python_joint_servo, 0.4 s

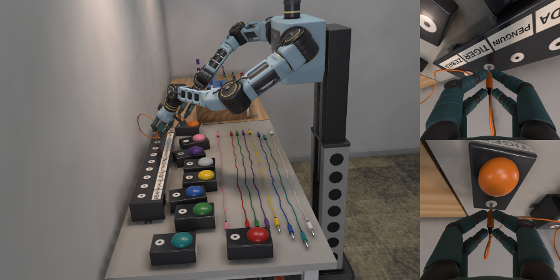R joints 85 63 -120 105 35 -39 -15, 542 -308 103, 58 0 -81, 0 100 0, 5, tips 19 -11 131, 19 11 131, -19 12 130, -19 -11 131. L joints 55 10 -66 66 40 -58 -67, 625 -22 127, 47 -28 -83, 50 87 -1, 5, tips 19 11 131, 19 -11 130, -19 -12 130, -19 11 131. Torso joints 842. Base. Camera 374 1531 705, 2 -92 -38, -100 1 -8
right.servo_j([1.482, 1.098, -2.097, 1.826, 0.614, -0.677, -0.255])
right.gripper.move(0.005)
right.move_thumb(0.019, -0.011, 0.131)
right.move_index(0.019, 0.011, 0.131)
right.move_middle(-0.019, 0.012, 0.130)
right.move_ring(-0.019, -0.011, 0.131)
left.servo_j([0.960, 0.168, -1.156, 1.151, 0.699, -1.010, -1.173])
left.gripper.move(0.005)
left.move_thumb(0.019, 0.011, 0.131)
left.move_index(0.019, -0.011, 0.130)
left.move_middle(-0.019, -0.012, 0.130)
left.move_ring(-0.019, 0.011, 0.131)
torso.move(0.842)
base.move(0.000, 0.000, 0.000)

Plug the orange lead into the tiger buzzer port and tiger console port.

right.servo_j([1.481, 1.097, -2.097, 1.823, 0.614, -0.675, -0.255])
right.gripper.move(0.000)
right.move_thumb(0.019, -0.006, 0.130)
right.move_index(0.019, 0.005, 0.129)
right.move_middle(-0.019, 0.006, 0.129)
right.move_ring(-0.019, -0.005, 0.129)
left.servo_j([0.960, 0.167, -1.156, 1.150, 0.700, -1.009, -1.174])
left.gripper.move(0.000)
left.move_thumb(0.019, 0.004, 0.131)
left.move_index(0.019, -0.004, 0.130)
left.move_middle(-0.019, -0.007, 0.131)
left.move_ring(-0.019, 0.005, 0.130)
